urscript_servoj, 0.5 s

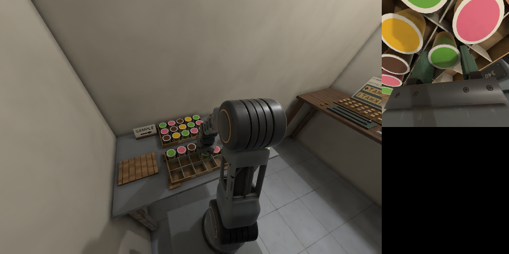R joints 11 12 131 0 37 32, 385 -64 58, 0 0 -100, -69 -73 0, 50. Torso joints 430. Camera 18 141 662, 68 -22 -70, -31 -95 0
servoj([0.1949, 0.2056, 2.2912, -0.0016, 0.6413, 0.5639])
rq_move(120)
set_torso([0.430])

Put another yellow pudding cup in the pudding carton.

servoj([0.1954, 0.1918, 2.2890, -0.0017, 0.6566, 0.5634])
rq_move(80)
